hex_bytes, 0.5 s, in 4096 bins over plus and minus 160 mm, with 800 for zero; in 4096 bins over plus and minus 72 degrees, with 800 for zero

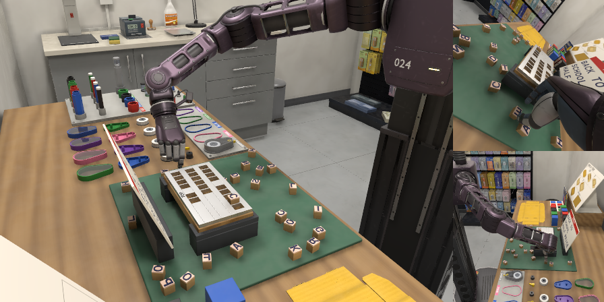R -121 433 777, 0 100 0, 38 0 -93, 12, tips 13 22 104, 13 56 105, 6 37 62, -9 34 55, -18 32 50. Base. Camera 491, 0 46 89, 100 0 0

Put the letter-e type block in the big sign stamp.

7FC7F88737FE8017F2D3280080080080081E800800800800800800800800800800800800800
